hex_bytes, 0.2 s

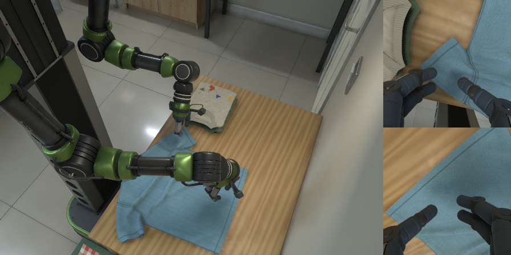R 93 926 428, 0 100 0, -83 0 -55, 27, tips 0 -22 145, 12 22 147, -12 21 146. L -41 944 691, 0 100 0, -28 0 -96, 29, tips 0 23 146, 12 -22 147, -12 -22 147. Base. Camera 1805, 0 81 59, 100 1 0

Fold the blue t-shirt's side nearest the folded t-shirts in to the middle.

79B6D9843800800800CA98008008008008008008008008007E87E5834800800800C57800800800800800800800800800800800800
